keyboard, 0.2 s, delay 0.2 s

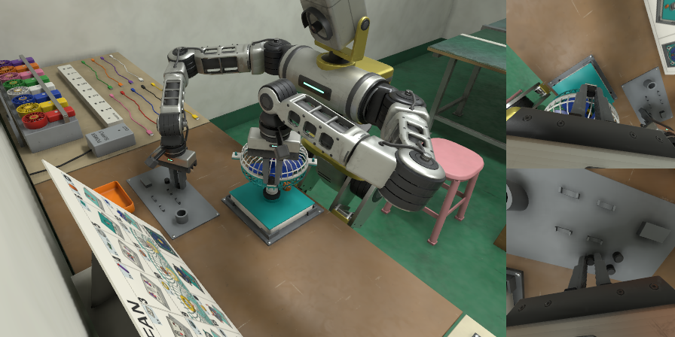R -208 700 814, 1 100 0, -93 1 37, 15. L 55 526 639, 0 100 0, -99 0 12, 15. Base. Camera 718, 1 62 79, 100 -2 0

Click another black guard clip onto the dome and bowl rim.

R> x15 L> r9 x15
